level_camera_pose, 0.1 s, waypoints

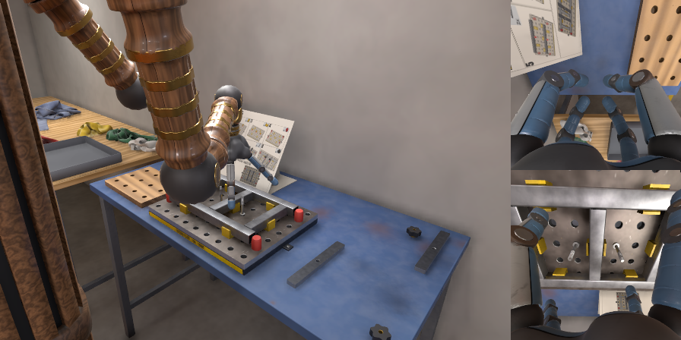R -73 484 984, 1 100 0, -8 0 100, 195, tips 0 -108 180, 138 0 165, 0 108 180, -142 0 161. L -309 396 1414, 0 100 0, 5 0 -100, 42, tips 0 31 179, 31 0 179, 0 -30 179, -31 0 179. Base. Camera 1454, 0 39 92, 100 -1 0
R482621496501600500492500600195t500500500i500500500m500500500r500500500 L423599604500600500505500400042t500500500i500500500m500500500r500500500 B500500500

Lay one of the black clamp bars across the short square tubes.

Rt500496498i507500494m500501500r496500497
